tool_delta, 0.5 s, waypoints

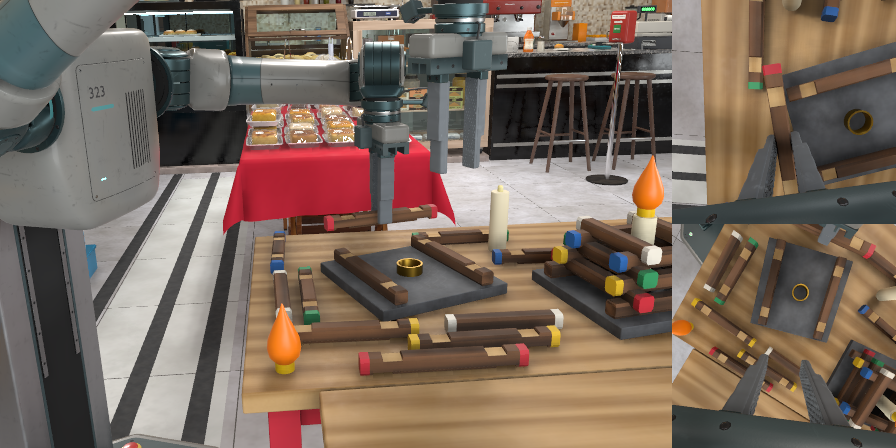R 157 187 867, 0 100 0, 85 0 52, 46. L 73 332 1107, 0 100 1, 30 1 -95, 21. Base. Camera 1213, -1 30 95, 100 2 0

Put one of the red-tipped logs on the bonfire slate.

R470446554500500580500 L489558509499500485479 B500500500
